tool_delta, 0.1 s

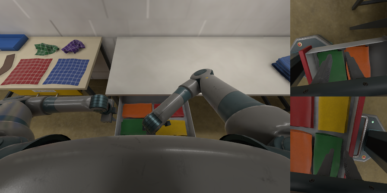R 30 710 114, 0 100 3, -1 3 -100, 28. L -210 687 206, 0 100 6, 0 -6 100, 39. Base. Head 0 62. Camera 1547, 0 88 47, 100 0 0

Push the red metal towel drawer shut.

R500500499500500500500 L504506497499500500500 B500500500
